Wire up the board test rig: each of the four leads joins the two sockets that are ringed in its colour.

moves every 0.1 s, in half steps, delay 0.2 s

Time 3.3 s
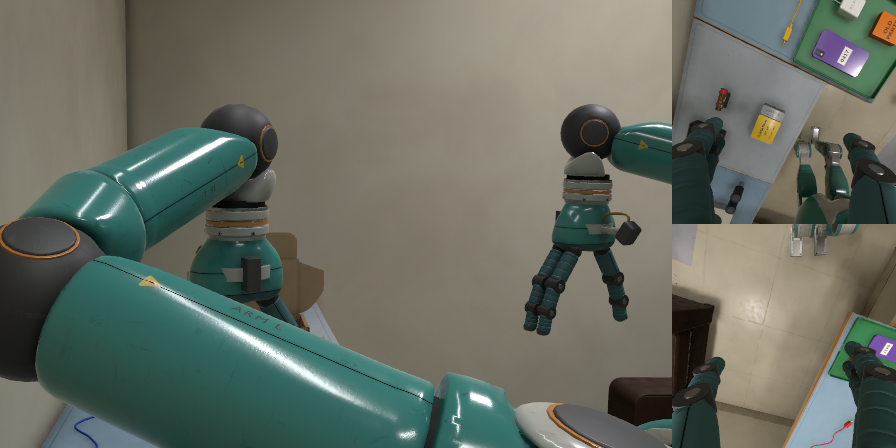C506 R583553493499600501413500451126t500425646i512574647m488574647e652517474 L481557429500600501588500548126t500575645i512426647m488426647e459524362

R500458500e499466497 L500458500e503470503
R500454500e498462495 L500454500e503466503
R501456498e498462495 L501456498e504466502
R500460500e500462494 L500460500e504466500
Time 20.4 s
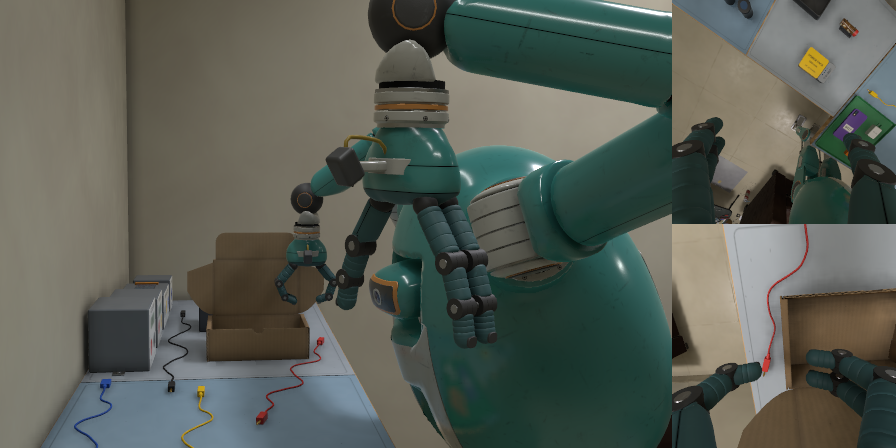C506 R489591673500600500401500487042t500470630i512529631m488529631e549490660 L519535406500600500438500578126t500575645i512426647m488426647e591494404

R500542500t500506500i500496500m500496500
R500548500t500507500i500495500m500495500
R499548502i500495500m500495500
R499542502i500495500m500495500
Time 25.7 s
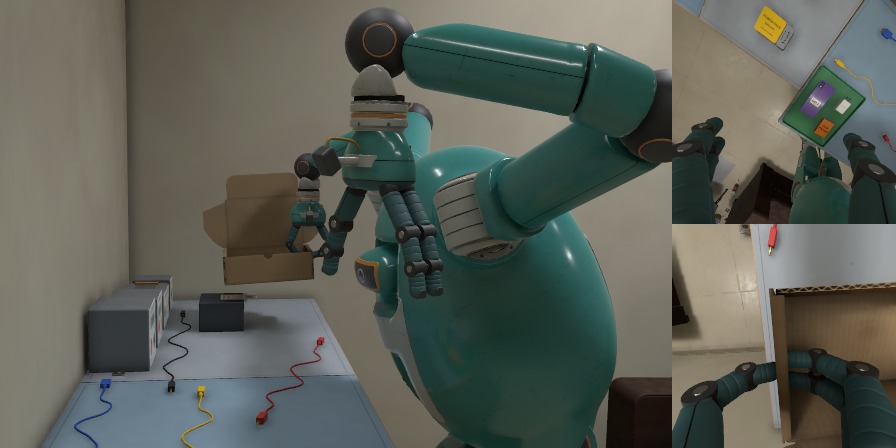C506 R488575739500600500401500487004t500487628i512509630m488509630e550489707 L515535455500600500437500578126t500575645i512426647m488426647e587494454

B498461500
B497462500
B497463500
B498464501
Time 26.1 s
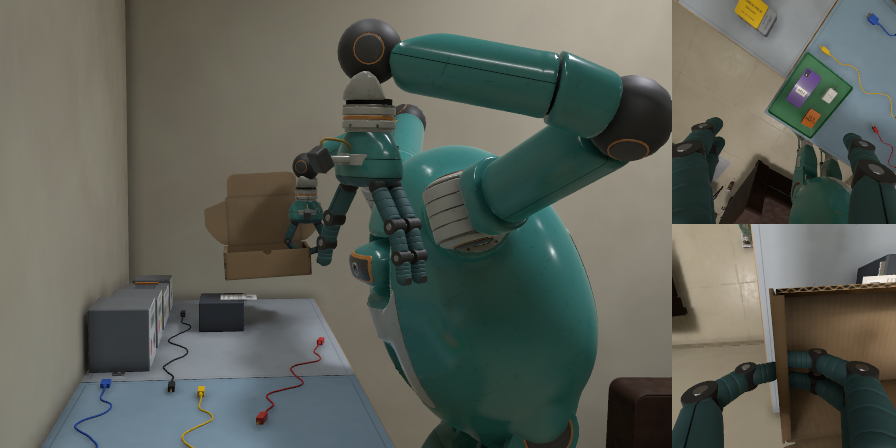C506 R486575756500600500401500487004t500487628i512509630m488509630e548489724 L513535472500600500437500578126t500575645i512426647m488426647e585494471

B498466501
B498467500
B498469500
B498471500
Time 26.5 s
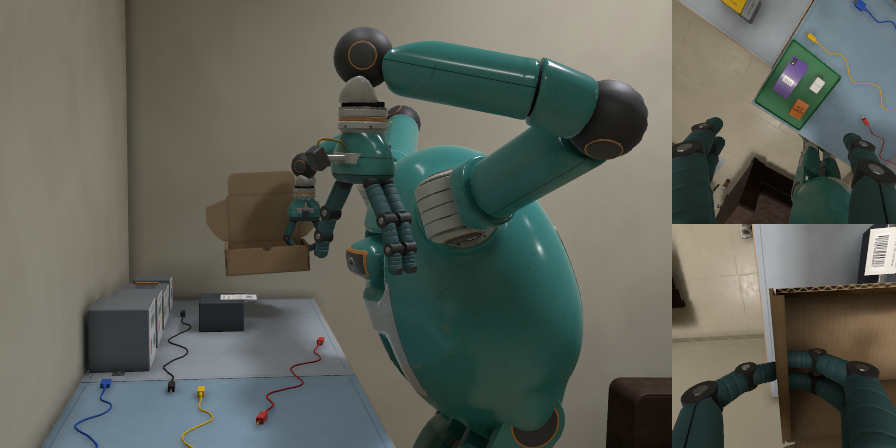C506 R484575771500600500401500487004t500487628i512509630m488509630e547489739 L512535487500600500437500578126t500575645i512426647m488426647e584494486

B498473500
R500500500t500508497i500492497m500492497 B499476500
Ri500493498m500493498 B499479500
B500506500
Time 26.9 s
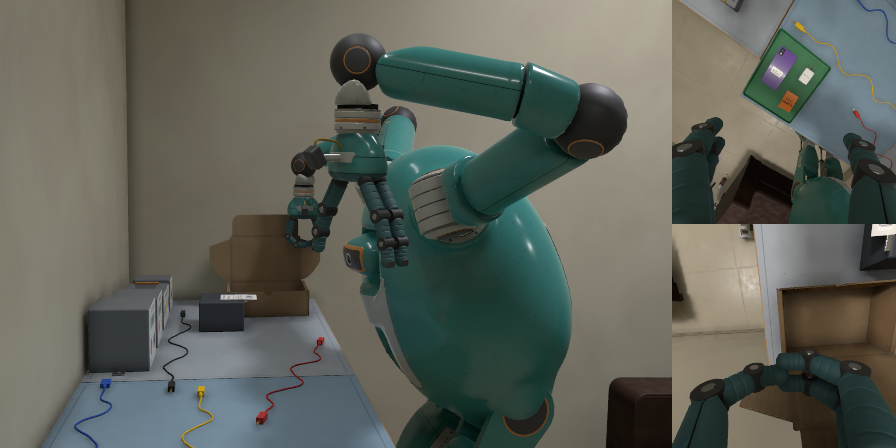C506 R484575782500600500401500487000t500496624i512501626m488501626e546489751 L511535499500600500437500578126t500575645i512426647m488426647e583494497

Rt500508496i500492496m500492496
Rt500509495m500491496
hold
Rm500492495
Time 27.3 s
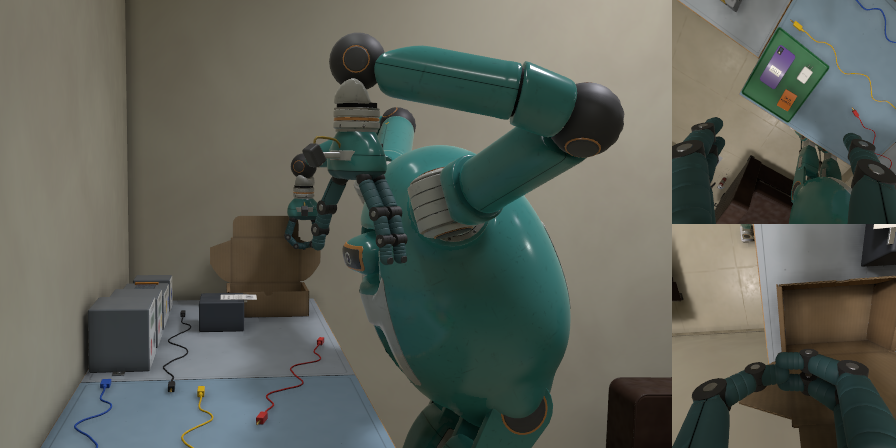C506 R484573778500600501401500487000t500496625i512500628m488500628e546489749 L511536494500600501437499578126t500575645i512426647m488426647e583494496

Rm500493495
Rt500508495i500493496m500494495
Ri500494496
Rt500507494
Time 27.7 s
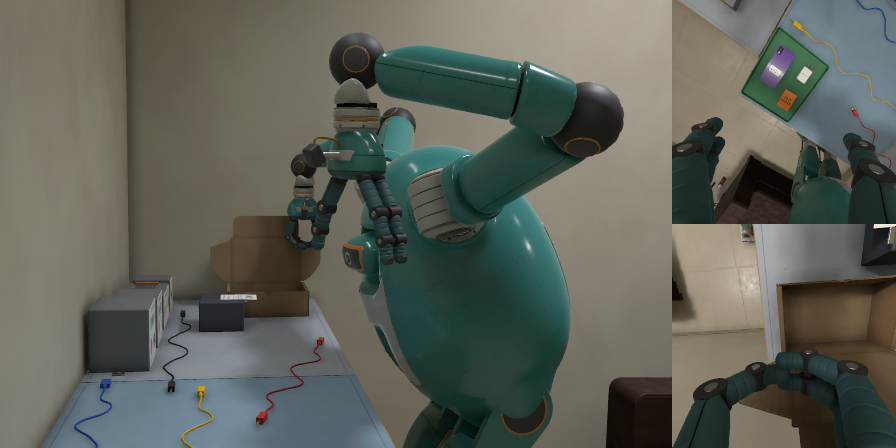C506 R484575781500600500401500487000t500497626i512501628m488500628e546489750 L511535497500600500437500578126t500575645i512426647m488426647e583494496

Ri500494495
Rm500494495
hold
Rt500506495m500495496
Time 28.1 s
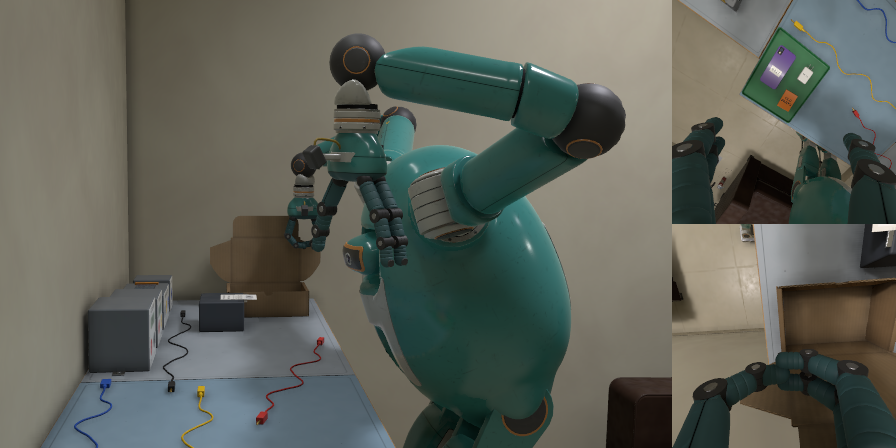C506 R484575781500600500401500487000t500497625i512501628m488500628e546489750 L511535497500600500437500578126t500575645i512426647m488426647e583494496

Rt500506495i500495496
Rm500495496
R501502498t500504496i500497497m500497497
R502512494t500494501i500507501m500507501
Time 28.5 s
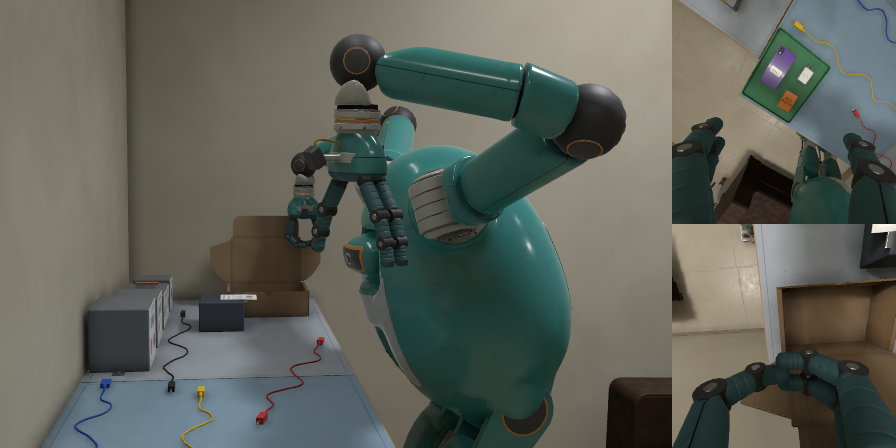C506 R484575781500600500401500487000t500497625i512501627m488501627e546489750 L511535497500600500437500578126t500575645i512426647m488426647e583494496

R505524493t500478504i500523504m500523504
R508536490t500471504i500531504m500531504
R510544487t500475504
R510546487t500487502i500514501m500514501
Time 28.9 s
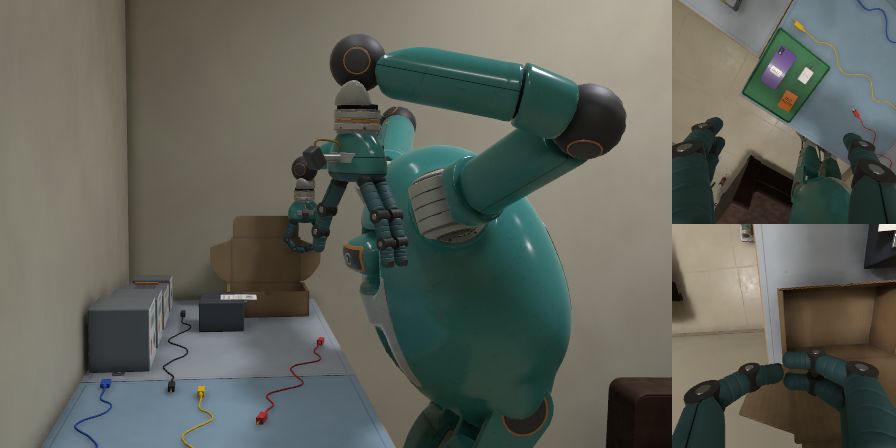C506 R485580779500600500401500487020t500480628i512518630m488517630e546489750 L511535497500600500437500578126t500575645i512426647m488426647e583494496

R509542489t500496501m500505500
R506532492i500500499m500501500
R504524495500498500500t500501500i500499500m500499500
R503514499
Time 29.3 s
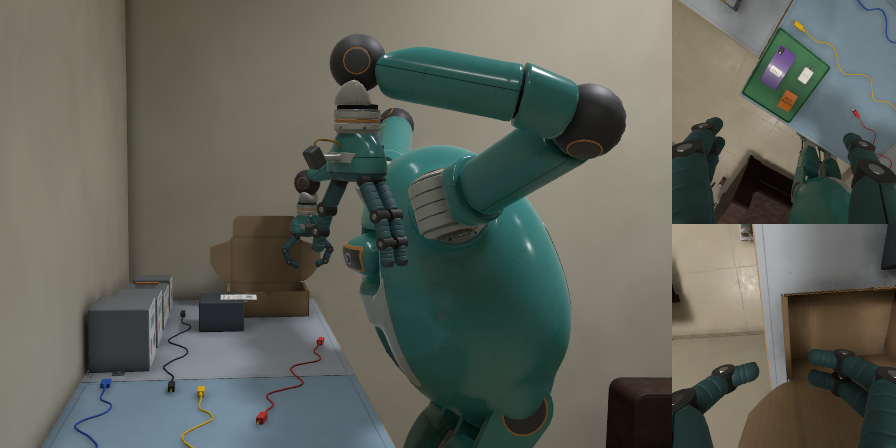C506 R486589777500600500401500487047t500467629i512531631m488531631e544490751 L511535497500600500437500578126t500575645i512426647m488426647e583494496

R500506500t500502500i500499500
hold
hold
hold
Rt500501500i500499500m500499499
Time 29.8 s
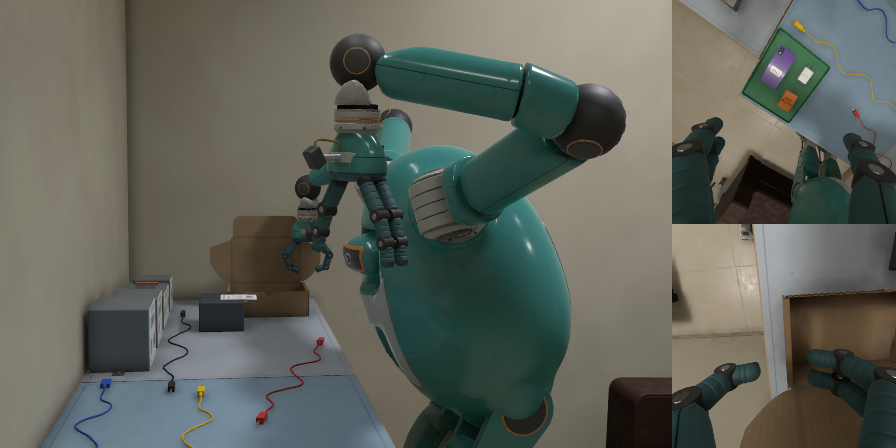C506 R487591777500600500401500486043t500470629i512530631m488530631e543490751 L511535497500600500437500578126t500575645i512426647m488426647e583494496

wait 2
R500510500
R500522500
R500536500
R500548500t500504500i500496500m500496500
R500554500t500505500i500495500m500495500
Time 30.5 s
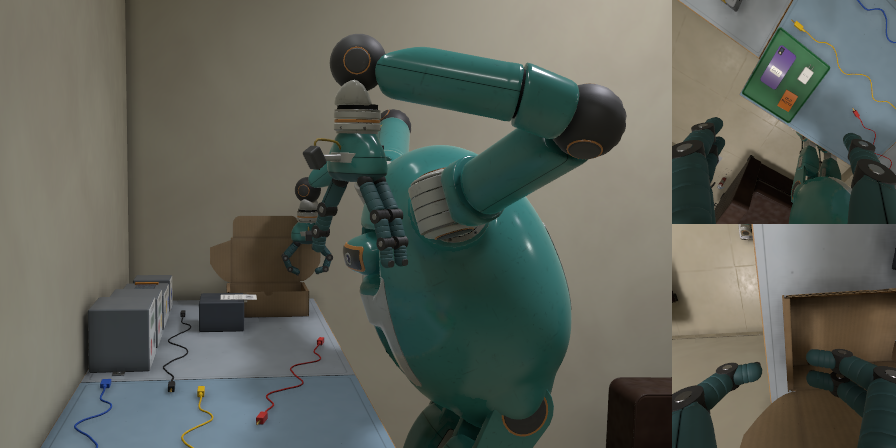C506 R487594777500600500401500486042t500470629i512529631m488529630e541492752 L511535497500600500437500578126t500575645i512426647m488426647e583494496

R500556500i500495500
R500550500t500503500i500495500m500495500
R500538500t500502500i500495500m500495500
R500524500t500502500i500495500
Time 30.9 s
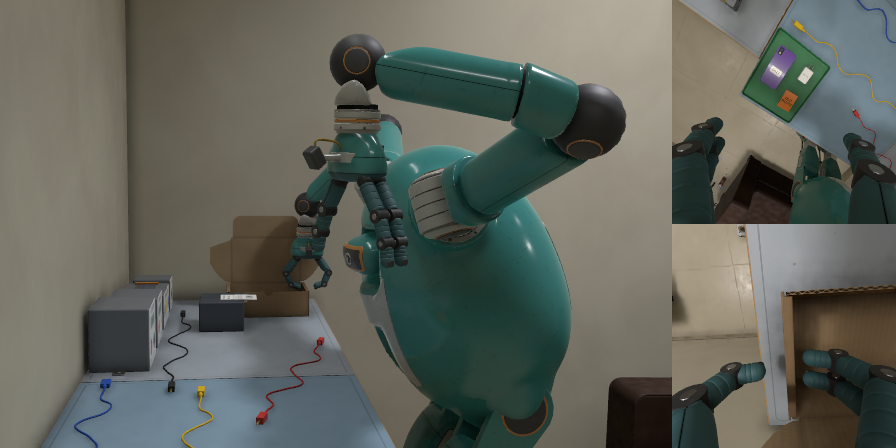C506 R487605777500600500401500486033t500475629i512525631m488525630e535495754 L511535497500600500437500578126t500575645i512426647m488426647e583494496

R500512500t500502500i500495500m500495500
R500506500t500503500i500495500m500495500
R500502500t500504500i500495500
Rt500504500i500498500m500495500
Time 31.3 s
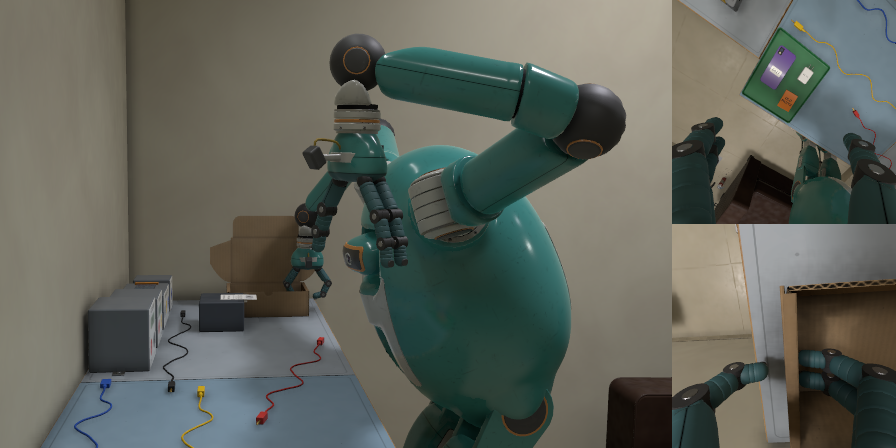C506 R487610777500600500401500486026t500477630i512519631m488520630e532496755 L511535497500600500437500578126t500575645i512426647m488426647e583494496

Rt500504500i500501500m500495501
Rt500504500
Rt500504500m500501500
Rt500504500
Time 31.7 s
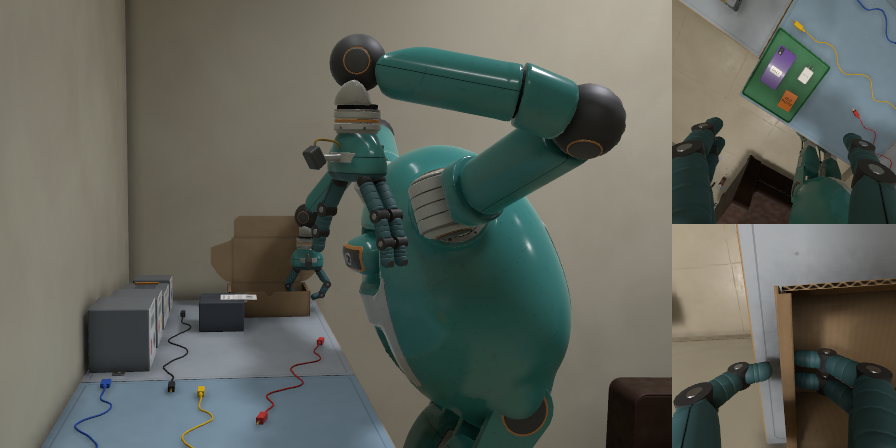C506 R487610777500600500401500486018t500481630i512517631m488515631e532496755 L511535497500600500437500578126t500575645i512426647m488426647e583494496

Rt500504500
Rt500504500m500501500
Rt500504500
Rt500504500
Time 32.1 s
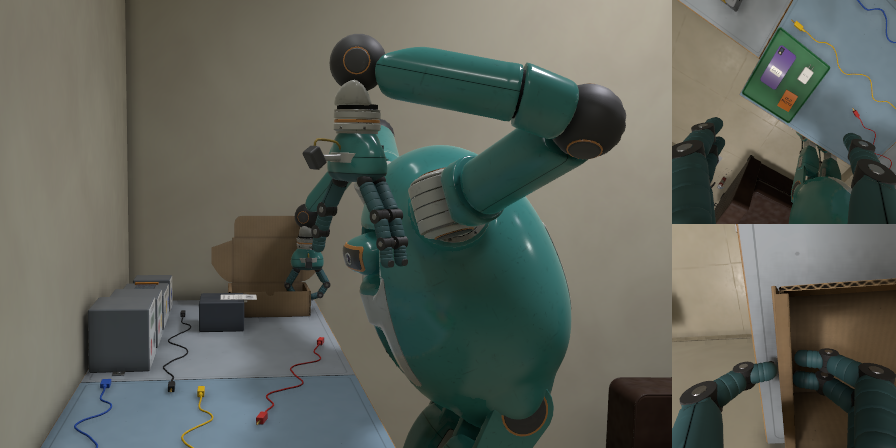C506 R487610777500600500401500486014t500486630i512518631m488516631e532496755 L511535497500600500437500578126t500575645i512426647m488426647e583494496

R500498500
R500486504t500503500
R499472513t500503500
R499462534
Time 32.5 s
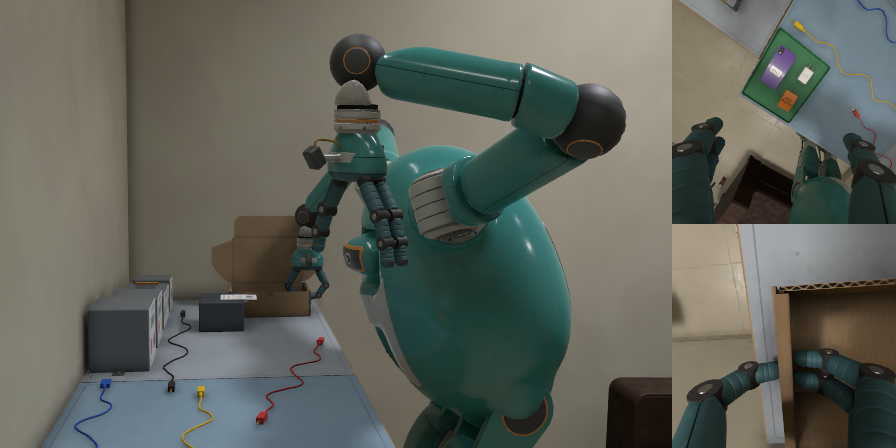C506 R487610777500600500401500486010t500490630i512518631m488516631e533496754 L511535497500600500437500578126t500575645i512426647m488426647e583494496

R499460560t500502497i500496498m500496498
R500470580t500507493i500491496m500490495
R500484591t500512489i500487493m500486492
R499500582t500512491
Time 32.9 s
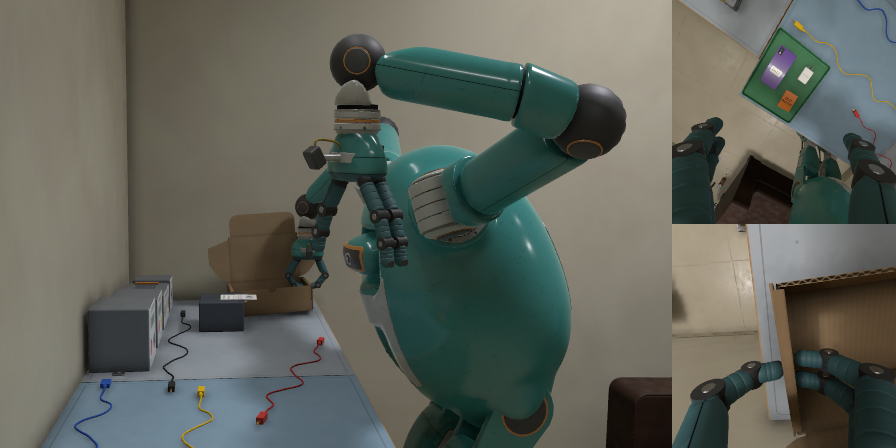C506 R487602786500600500401500486008t500491630i512517630m488517631e534496754 L511535497500600500437500578126t500575645i512426647m488426647e583494496

R498512562t500512492i500489495m500488494
R499510534i500490496m500489495
hold
Rt500512491
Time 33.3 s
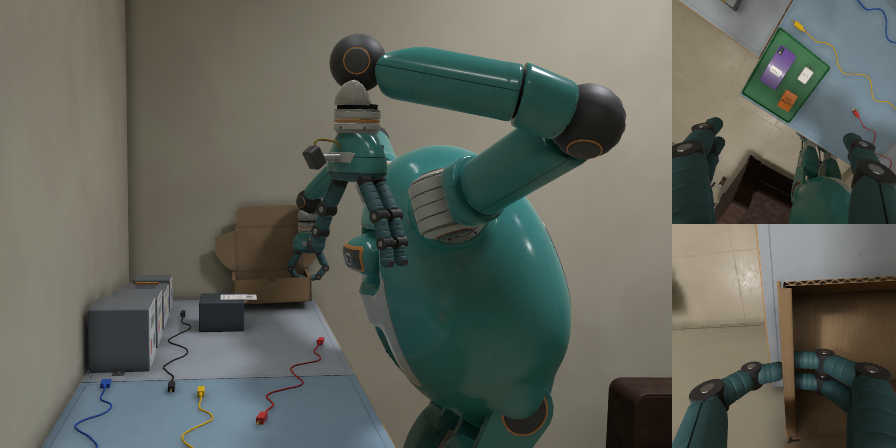C506 R486603802500600499401500486004t500492628i512514629m488514629e527501756 L511535497500600500437500578126t500575645i512426647m488426647e583494496

R500500500
hold
R500502500
R500508500
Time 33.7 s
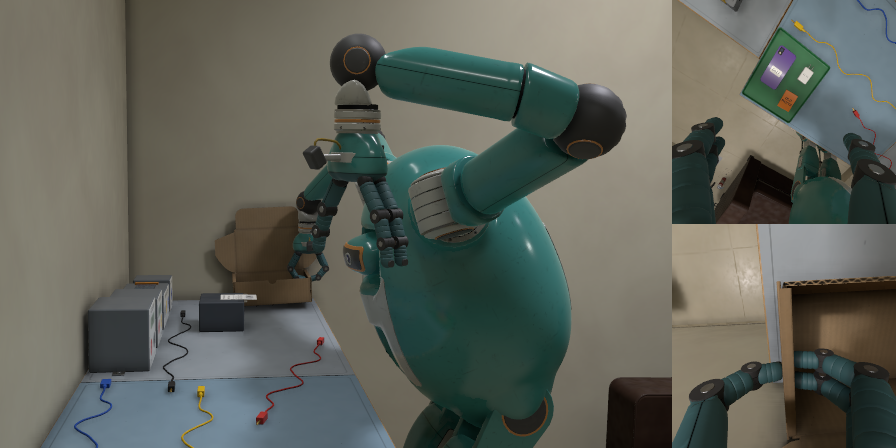C506 R487603802500600500401500486004t500492629i512514629m488514630e527501756 L511535497500600500437500578126t500575645i512426647m488426647e583494496

R500518500
R500524500t500513491i500489494m500488494
R500526500
R500522500
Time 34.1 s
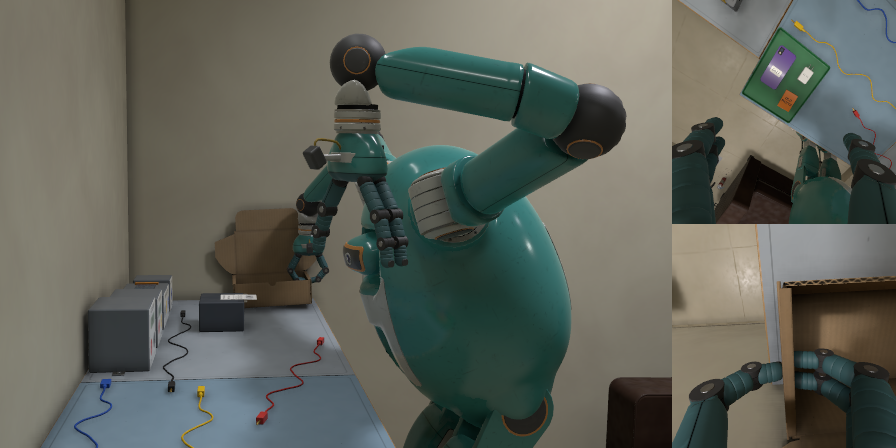C506 R487605802500600500401500486004t500492629i512514629m488514630e525503756 L511535497500600500437500578126t500575645i512426647m488426647e583494496

R500516500
R500516500
R500518500
Ri500490496
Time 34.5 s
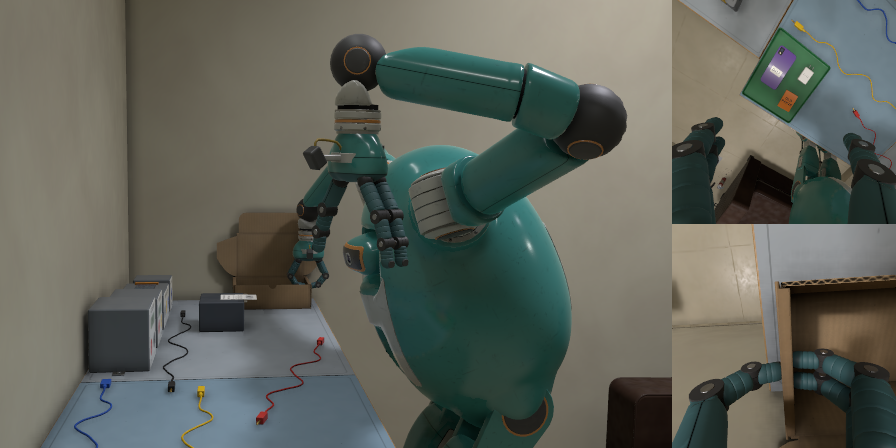C506 R487608802500600500401500486004t500492628i512514628m488513629e523504757 L511535497500600501437499578126t500575645i512426647m488426647e583494496

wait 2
R500508500t500508496i500494499m500493498
R500502500500500500500t500501500i500499500m500499500
R500502500t500498500i500501500m500501500
Rt500497500i500503500m500503500
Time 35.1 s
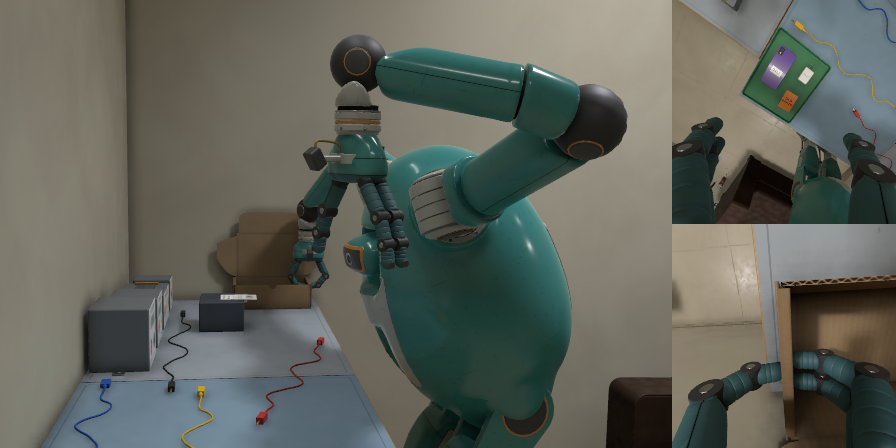C506 R487608802500600500401500486005t500492628i512514628m488513629e524503756 L511535497500600501437500578126t500575645i512426647m488426647e583494496

R500496500t500496500i500504500m500504500
R500488500t500490500i500508500m500508500
R500468500t500482502i500514502m500514501e528492501
R500448500i500511502m500511501
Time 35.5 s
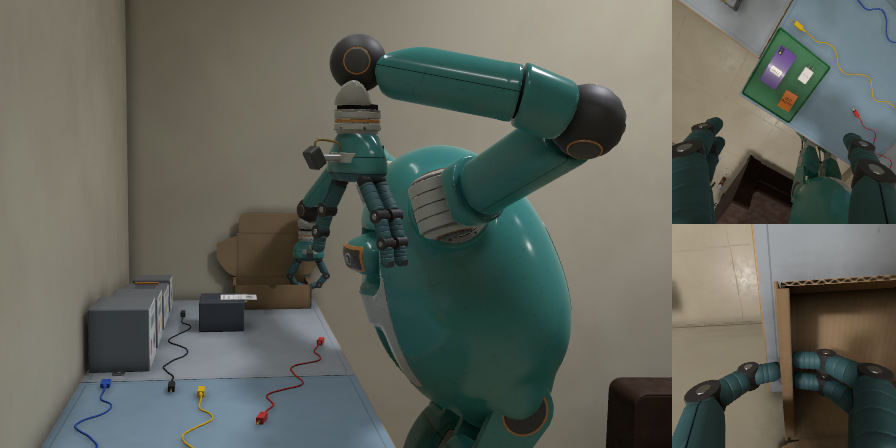C506 R486607802499600500401499486011t500488628i512516628m488516629e525503756 L511535497500600500437500578126t500575645i512426647m488426647e583494496

R502438501t500489502
R503440499
R500452500t500498500
R500470500t500499499
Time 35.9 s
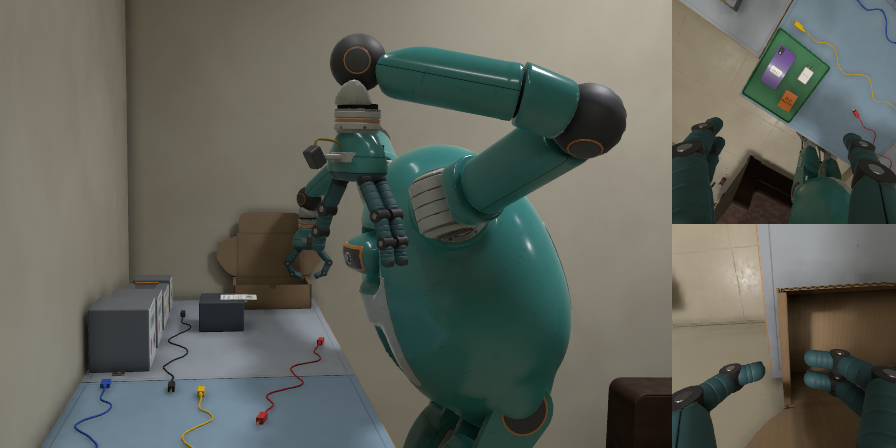C506 R487596802499600500401499486039t500471630i512528630m488528630e533499756 L511535497500600500437500578126t500575645i512426647m488426647e583493496

R500486500
hold
hold
hold
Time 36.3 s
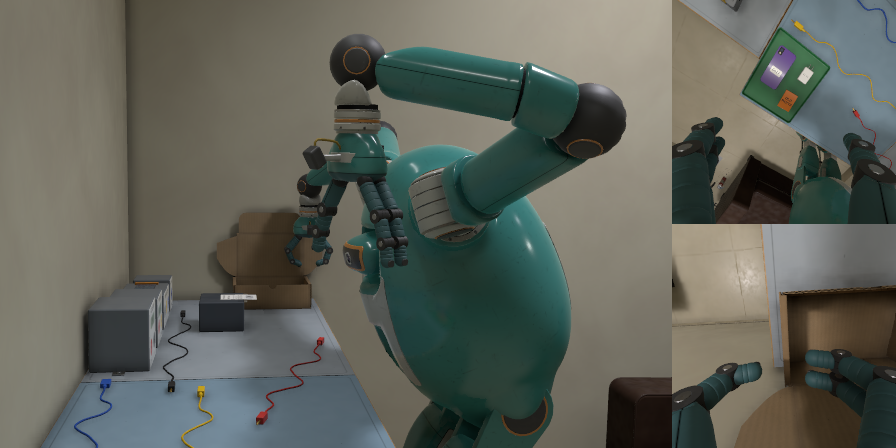C506 R486591802499600500401499486041t500470629i512528630m488528630e534498755 L511535497500600500437500578126t500575645i512426647m488426647e583493496

R491500485t500495504i500508507m500508507
R478500469500498500500t500490511i500513515m500513515
R467498450501482498500t500480515i500520514m500520514
R457498437499466497500t500475512i500527510m500527510
R450498426498450499500t500470506i500525504m500525504
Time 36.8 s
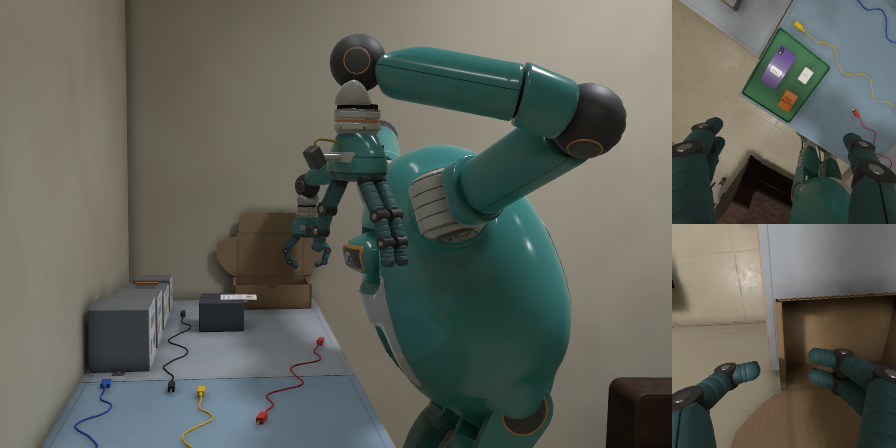C506 R484591798500600500401500484057t500464636i512538640m488538640e534497755 L511535497500600500437500578126t500575645i512426647m488426647e583493496

R448500422500438500500t500475502i500525501m500525501
R446500420500434500500t500482500
R446500420498434499500
R446498420497434501500
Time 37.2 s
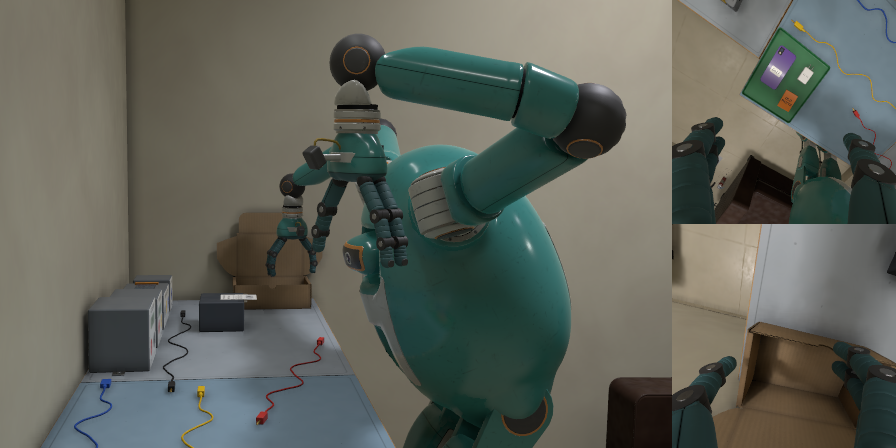C506 R473590782500600501415501447121t500430646i512569647m488569647e533497755 L511535497500600500437500578126t500575645i512426647m488426647e583493496

R446498420497434501500i500501500m500501500
R448498420500436500500
R446500420500434500500
R448500422500434500500
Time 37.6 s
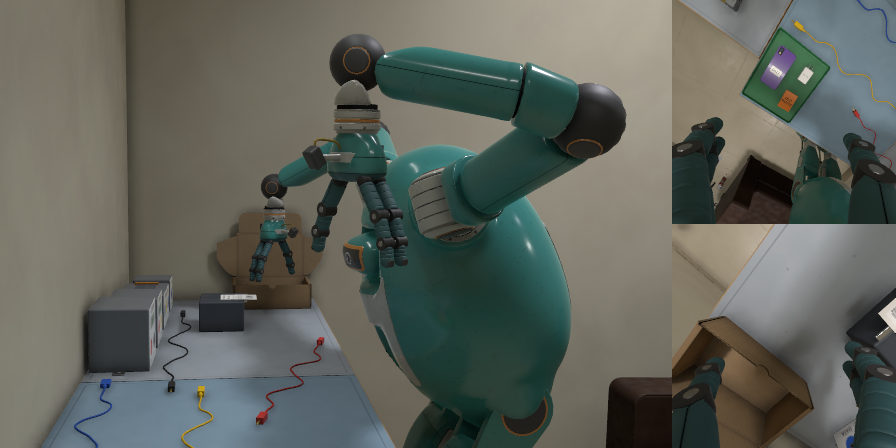C506 R461590765500600500451500413126t500425646i512574646m488574646e527498755 L511535497500600500437500578126t500575645i512426647m488426647e583493496

R448500420498436499500
R446502420498446499500
R446502420500458500500
R449502425500478500500
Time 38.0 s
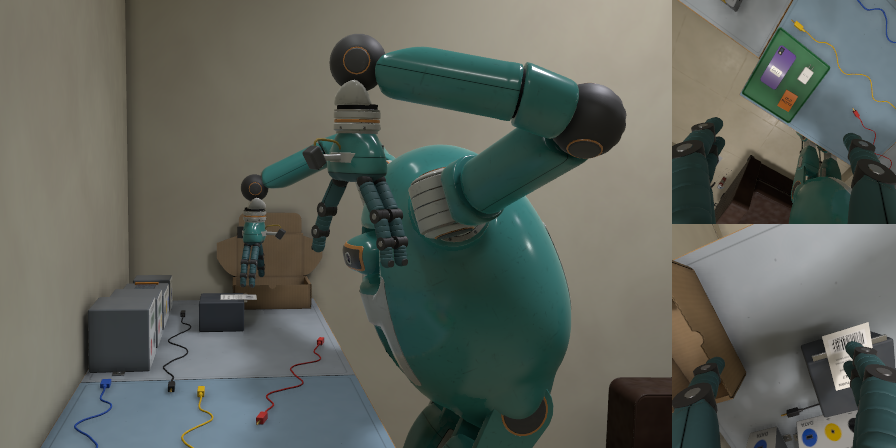C506 R450589747500600500497500400126t500425646i512574646m488574646e517501755 L511535497500600500437500578126t500575645i512426647m488426647e583493496

R457502435500494500500
R467504450
R478504465
R487504479
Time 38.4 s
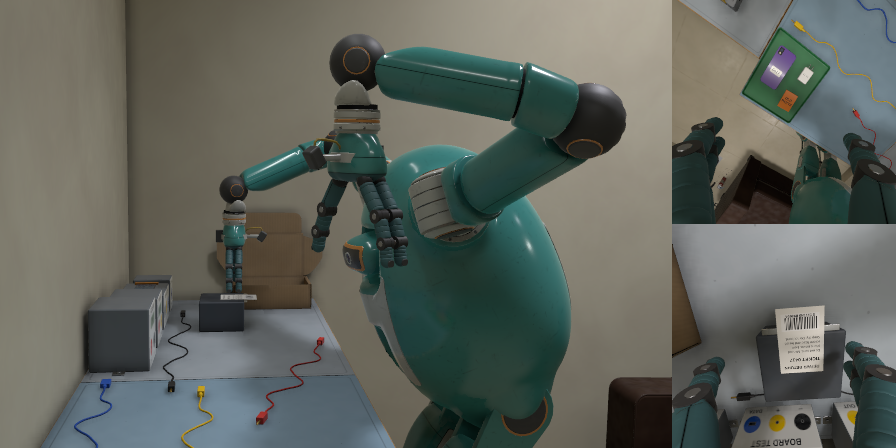C506 R440590732500600500511500401126t500425646i512574646m488574646e506505753 L511535497500600500437500578126t500575645i512426647m488426647e583493496

R493502491
R497502497
hold
hold
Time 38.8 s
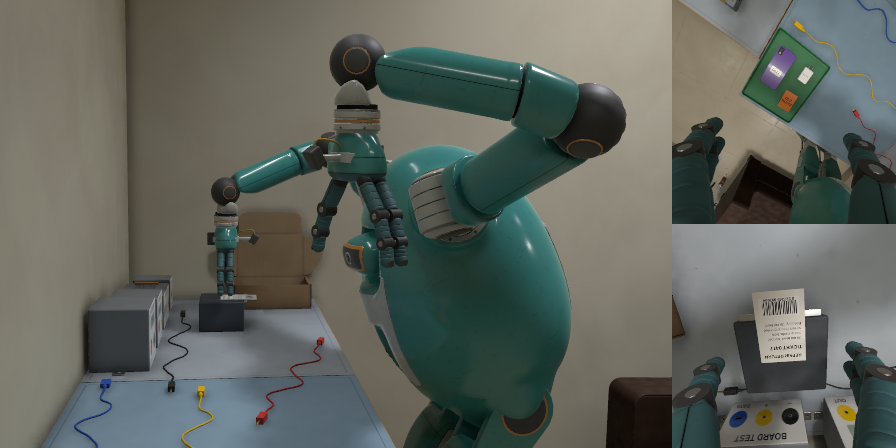C506 R437591728500600500511500401126t500425646i512574646m488574646e503506752 L511535497500600500437500578126t500575645i512426647m488426647e583493496

R500500500
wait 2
R495506502500498500500
R490512503500496500500
R490520503
R495526502500498500500
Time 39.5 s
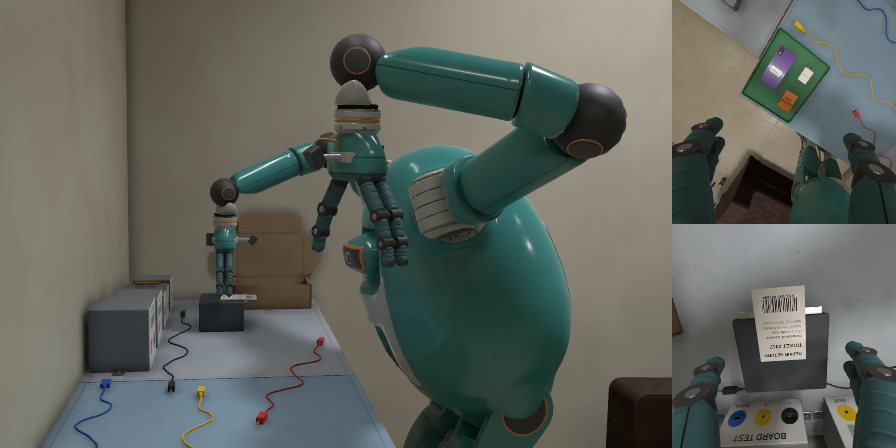C506 R436592728500600500512500401126t500425646i512574646m488574646e502507752 L511535497500600500437500578126t500575645i512426647m488426647e583493496

R497530501
R499532502
R500528500
R500522500t500504500i500495500m500495500
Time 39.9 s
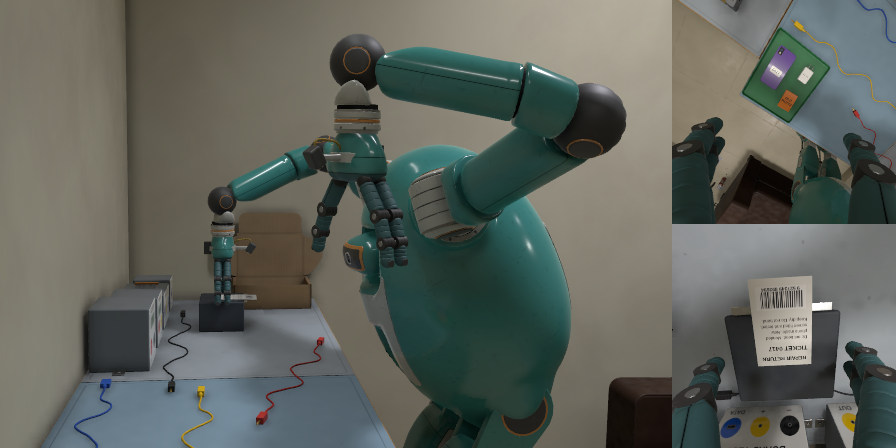C506 R435598729500600500513500401126t500425646i512574646m488574646e499509752 L511535497500600500437500578126t500575645i512426647m488426647e583493496

R500512500t500505500i500494500m500494500
R500506500
R500504500t500504500i500495500m500495500
Rt500503500i500495500m500495500
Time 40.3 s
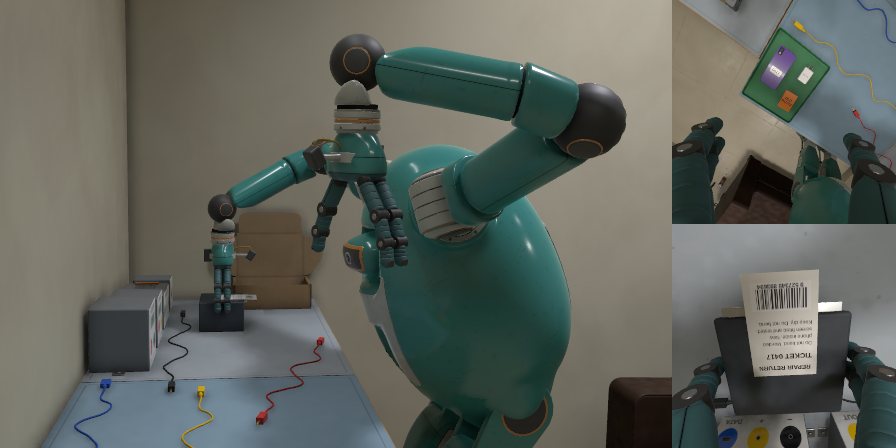C506 R435601729500600500513500401122t500430646i512569647m488569647e499510751 L511535497500600500437500578126t500575645i512426647m488426647e583493496

Rt500503500i500495500m500495500
Rt500501500i500499500m500499500
Rt500516504i500486503m500486503
Rt500536504i500471504m500471504
Rt500551499i500458502m500458502
hold
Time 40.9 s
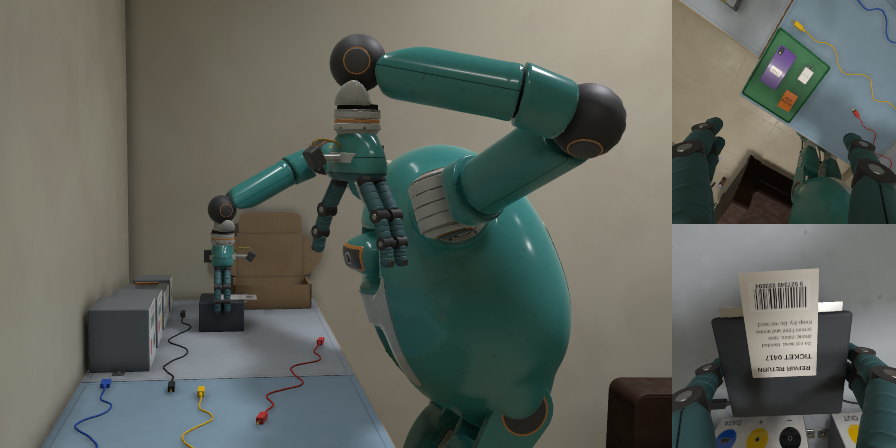C506 R435602729500600500513500401116t500433646i512566646m488566646e498510751 L511535497500600500437500578126t500575645i512426647m488426647e583493496

R502498501t500549497i500458500m500458500
R509488499
R520478499
R539478499
R550482499
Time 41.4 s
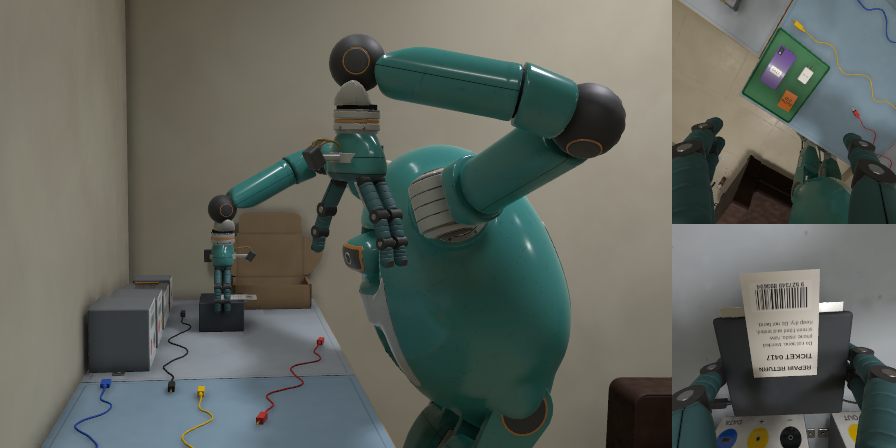C506 R436601729500600500513500401113t500435646i512566647m488566646e500509752 L511535497500600500437500578126t500575645i512426647m488426647e583494496

R535476499
R518486499
R503492497
R501494498
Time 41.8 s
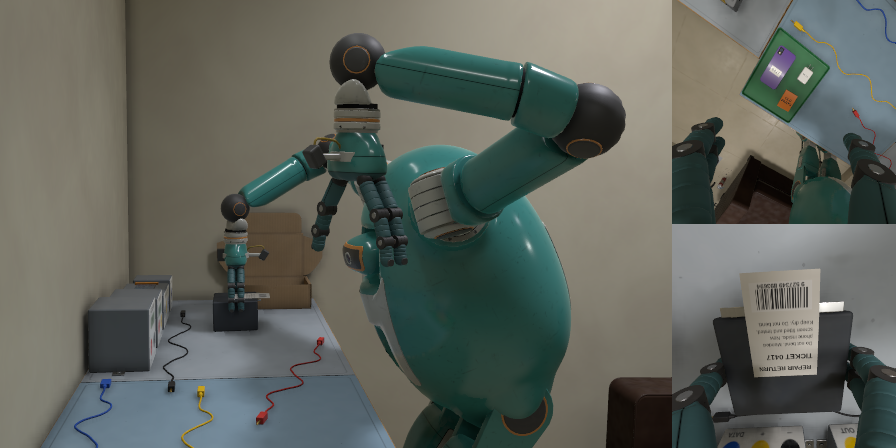C506 R445600729501600500513500401113t500435646i512566646m488566646e506506754 L511534497500600500437500578126t500575645i512426647m488426647e583494496

hold
hold
hold
hold
